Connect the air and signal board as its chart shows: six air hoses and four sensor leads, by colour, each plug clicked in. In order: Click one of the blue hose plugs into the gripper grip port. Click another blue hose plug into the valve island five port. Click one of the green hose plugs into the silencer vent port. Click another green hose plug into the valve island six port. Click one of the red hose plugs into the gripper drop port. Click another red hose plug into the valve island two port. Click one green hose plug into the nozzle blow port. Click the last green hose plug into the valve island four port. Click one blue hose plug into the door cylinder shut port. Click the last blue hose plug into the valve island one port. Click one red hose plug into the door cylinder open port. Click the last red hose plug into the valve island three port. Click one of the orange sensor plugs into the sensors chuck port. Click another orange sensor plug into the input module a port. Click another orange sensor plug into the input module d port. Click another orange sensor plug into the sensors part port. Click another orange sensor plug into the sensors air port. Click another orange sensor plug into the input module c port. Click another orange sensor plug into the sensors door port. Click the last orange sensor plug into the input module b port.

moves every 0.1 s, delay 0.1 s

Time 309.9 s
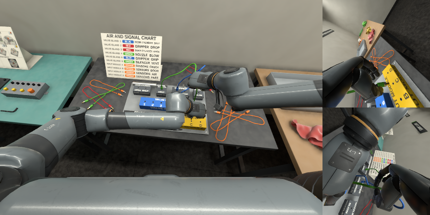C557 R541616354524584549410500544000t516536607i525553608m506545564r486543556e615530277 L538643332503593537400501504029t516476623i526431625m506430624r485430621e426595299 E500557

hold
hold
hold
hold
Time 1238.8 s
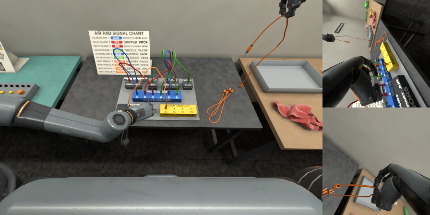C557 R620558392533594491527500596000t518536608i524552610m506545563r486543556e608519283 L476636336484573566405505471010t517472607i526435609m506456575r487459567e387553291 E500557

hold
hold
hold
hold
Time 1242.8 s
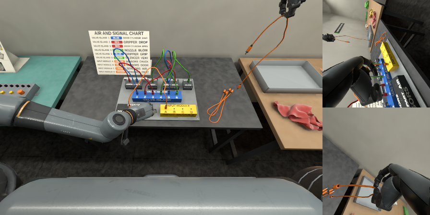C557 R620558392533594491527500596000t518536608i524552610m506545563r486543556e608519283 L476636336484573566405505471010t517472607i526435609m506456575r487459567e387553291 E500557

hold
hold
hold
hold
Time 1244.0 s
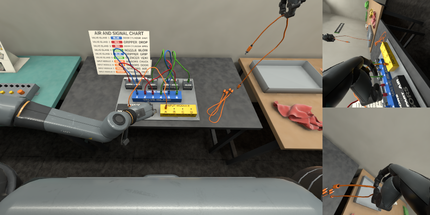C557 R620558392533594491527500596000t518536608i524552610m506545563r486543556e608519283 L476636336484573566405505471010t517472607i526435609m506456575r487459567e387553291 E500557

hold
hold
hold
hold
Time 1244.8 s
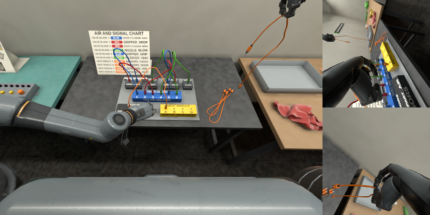C557 R620558392533594491527500596000t518536608i524552610m506545563r486543556e608519283 L476636336484573566405505471010t517472607i526435609m506456575r487459567e387553291 E500557

hold
hold
hold
hold
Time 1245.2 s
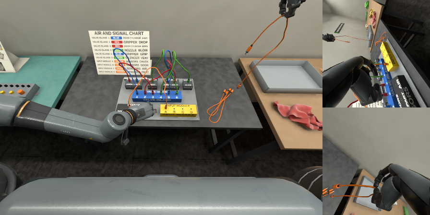C557 R620558392533594491527500596000t518536608i524552610m506545563r486543556e608519283 L476636336484573566405505471010t517472607i526435609m506456575r487459567e387553291 E500557

hold
hold
hold
hold
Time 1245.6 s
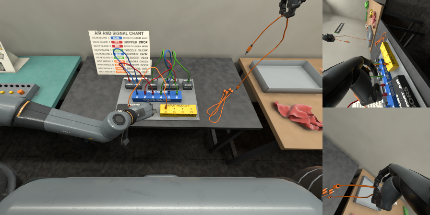C557 R620558392533594491527500596000t518536608i524552610m506545563r486543556e608519283 L476636336484573566405505471010t517472607i526435609m506456575r487459567e387553291 E500557

hold
hold
hold
hold
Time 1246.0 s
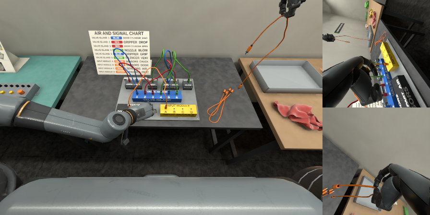C557 R620558392533594491527500596000t518536608i524552610m506545563r486543556e608519283 L476636336484573566405505471010t517472607i526435609m506456575r487459567e387553291 E500557

hold
hold
hold
hold
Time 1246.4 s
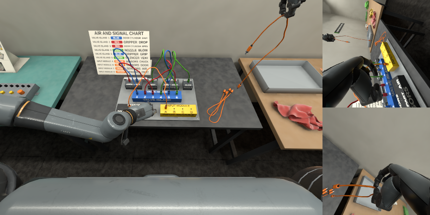C557 R620558392533594491527500596000t518536608i524552610m506545563r486543556e608519283 L476636336484573566405505471010t517472607i526435609m506456575r487459567e387553291 E500557

hold
hold
hold
hold
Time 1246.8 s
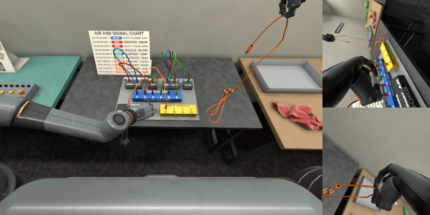C557 R620558392533594491527500596000t518536608i524552610m506545563r486543556e608519283 L476636336484573566405505471010t517472607i526435609m506456575r487459567e387553291 E500557

hold
hold
hold
hold
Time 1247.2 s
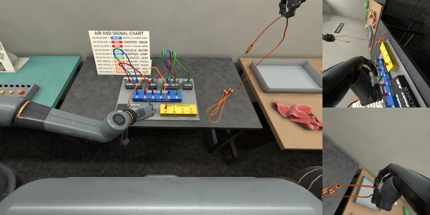C557 R620558392533594491527500596000t518536608i524552610m506545563r486543556e608519283 L476636336484573566405505471010t517472607i526435609m506456575r487459567e387553291 E500557

hold
hold
hold
hold
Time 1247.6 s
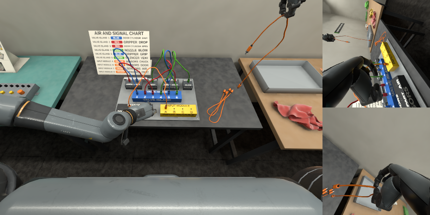C557 R620558392533594491527500596000t518536608i524552610m506545563r486543556e608519283 L476636336484573566405505471010t517472607i526435609m506456575r487459567e387553291 E500557

hold
hold
hold
hold
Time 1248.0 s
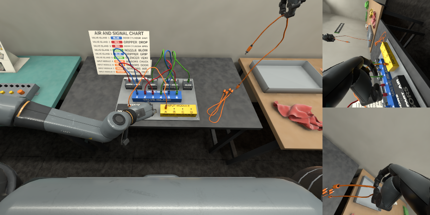C557 R620558392533594491527500596000t518536608i524552610m506545563r486543556e608519283 L476636336484573566405505471010t517472607i526435609m506456575r487459567e387553291 E500557

hold
hold
hold
hold
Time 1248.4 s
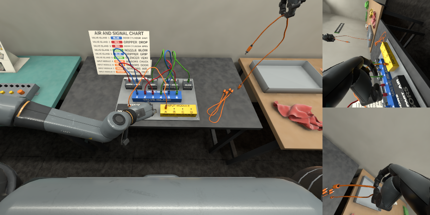C557 R620558392533594491527500596000t518536608i524552610m506545563r486543556e608519283 L476636336484573566405505471010t517472607i526435609m506456575r487459567e387553291 E500557

hold
hold
hold
hold
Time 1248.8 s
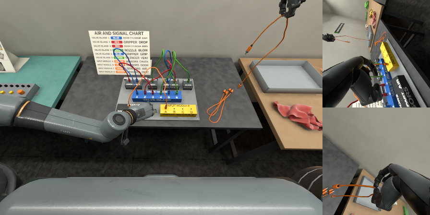C557 R620558392533594491527500596000t518536608i524552610m506545563r486543556e608519283 L476636336484573566405505471010t517472607i526435609m506456575r487459567e387553291 E500557

hold
hold
hold
hold
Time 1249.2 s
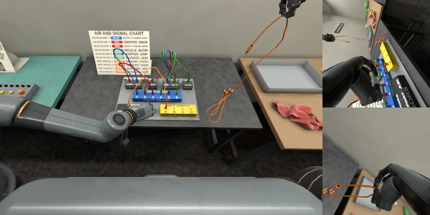C557 R620558392533594491527500596000t518536608i524552610m506545563r486543556e608519283 L476636336484573566405505471010t517472607i526435609m506456575r487459567e387553291 E500557

hold
hold
hold
hold
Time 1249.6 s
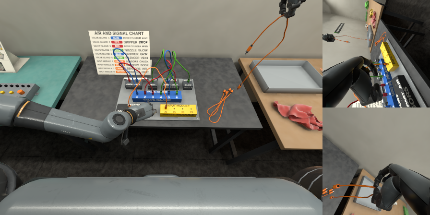C557 R620558392533594491527500596000t518536608i524552610m506545563r486543556e608519283 L476636336484573566405505471010t517472607i526435609m506456575r487459567e387553291 E500557

hold
hold
hold
hold
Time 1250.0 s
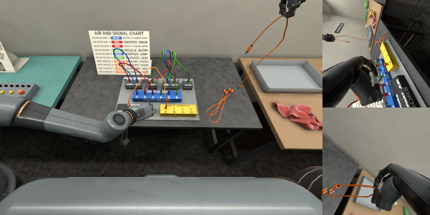C557 R620558392533594491527500596000t518536608i524552610m506545563r486543556e608519283 L476636336484573566405505471010t517472607i526435609m506456575r487459567e387553291 E500557

hold
hold
hold
hold
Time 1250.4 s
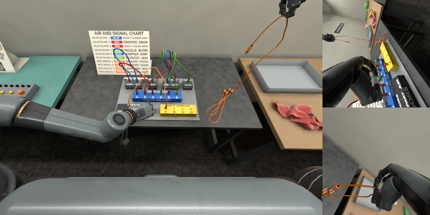C557 R620558392533594491527500596000t518536608i524552610m506545563r486543556e608519283 L476636336484573566405505471010t517472607i526435609m506456575r487459567e387553291 E500557

hold
hold
hold
hold
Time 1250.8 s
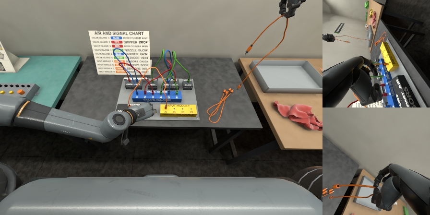C557 R620558392533594491527500596000t518536608i524552610m506545563r486543556e608519283 L476636336484573566405505471010t517472607i526435609m506456575r487459567e387553291 E500557

hold
hold
hold
hold
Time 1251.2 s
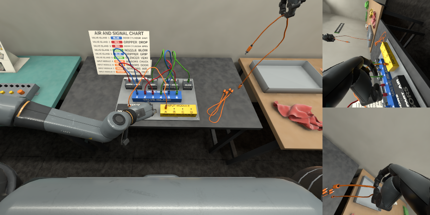C557 R620558392533594491527500596000t518536608i524552610m506545563r486543556e608519283 L476636336484573566405505471010t517472607i526435609m506456575r487459567e387553291 E500557

hold
hold
hold
hold
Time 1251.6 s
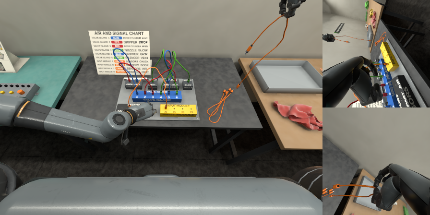C557 R620558392533594491527500596000t518536608i524552610m506545563r486543556e608519283 L476636336484573566405505471010t517472607i526435609m506456575r487459567e387553291 E500557

hold
hold
Lt500500501i500499502
Lt500505506i500492509m500499510r500501504
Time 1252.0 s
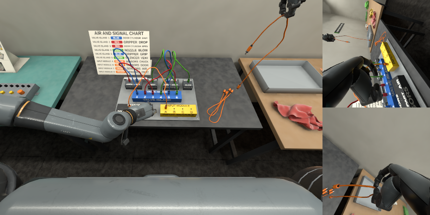C557 R620558392533594491527500596000t518536608i524552610m506545563r486543556e608519283 L476636336484573566405505471010t517472607i526435609m506456575r487459567e387553291 E500557

Lt500518515i502477516m500489531r501501521
Lt500531515i503469513m500460546r499477548
Lt501532508i503472505m500447539r496442550
Lt500524501i502481499m500450520r495439533
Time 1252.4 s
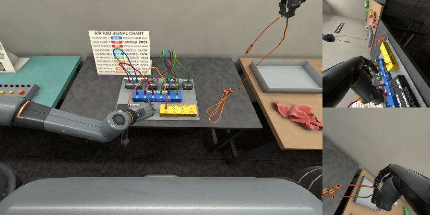C557 R620558392533594491527500596000t518536608i524552610m506545563r486543556e608519283 L476636336484573566405505471042t517488622i527413625m506446606r487460590e387553291 E500557

Lm500471503r496458508
Lt500506499m500486499r498480498
Lm500494499r499490498
hold
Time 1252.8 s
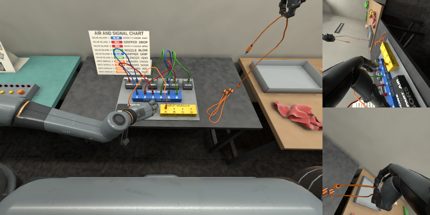C557 R620558392533594491527500596000t518536608i524552610m506545563r486543556e608519283 L476636336484573566405505471096t517512622i529394623m506396625r483399622e387553291 E500557

hold
hold
hold
hold
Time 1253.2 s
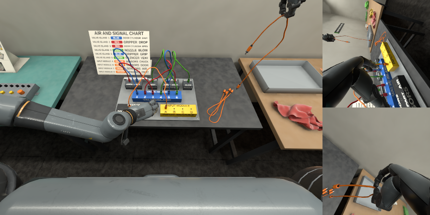C557 R620558392533594491527500596000t518536608i524552610m506545563r486543556e608519283 L476636336484573566405505471096t517513622i529394623m506393625r482393621e387553291 E500557

hold
hold
hold
hold
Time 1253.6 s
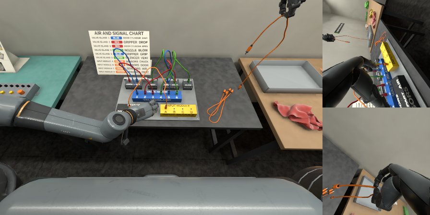C557 R620558392533594491527500596000t518536608i524552610m506545563r486543556e608519283 L476636336484573566405505471096t517513622i529394623m506393625r482393621e387553291 E500557

hold
hold
hold
hold
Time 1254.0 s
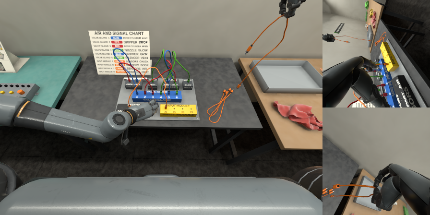C557 R620558392533594491527500596000t518536608i524552610m506545563r486543556e608519283 L476636336484573566405505471096t517513622i529394623m506393625r482393621e387553291 E500557

hold
hold
hold
hold
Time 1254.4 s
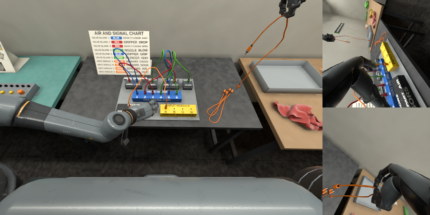C557 R620558392533594491527500596000t518536608i524552610m506545563r486543556e608519283 L476636336484573566405505471096t517513622i529394623m506393625r482393621e387553291 E500557

hold
hold
hold
hold
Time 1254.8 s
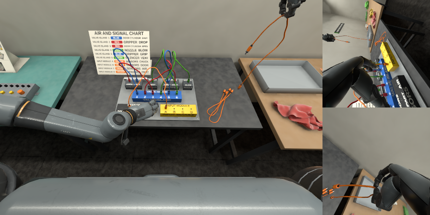C557 R620558392533594491527500596000t518536608i524552610m506545563r486543556e608519283 L476636336484573566405505471096t517513622i529394623m506393625r482393621e387553291 E500557

hold
hold
hold
hold
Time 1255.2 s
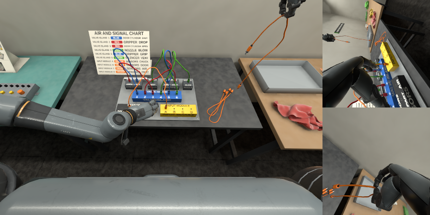C557 R620558392533594491527500596000t518536608i524552610m506545563r486543556e608519283 L476636336484573566405505471096t517513622i529394623m506393625r482393621e387553291 E500557

hold
hold
hold
hold
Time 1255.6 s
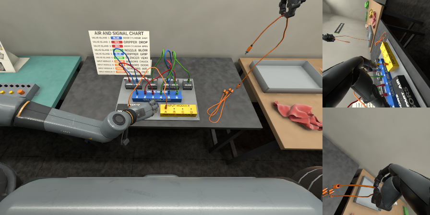C557 R620558392533594491527500596000t518536608i524552610m506545563r486543556e608519283 L476636336484573566405505471096t517513622i529394623m506393625r482393621e387553291 E500557

hold
hold
hold
hold
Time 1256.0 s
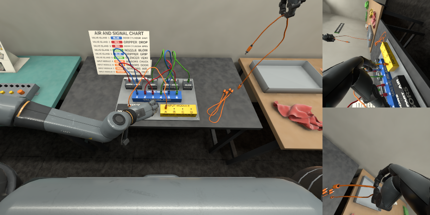C557 R620558392533594491527500596000t518536608i524552610m506545563r486543556e608519283 L476636336484573566405505471096t517513622i529394623m506393625r482393621e387553291 E500557

hold
hold
hold
hold
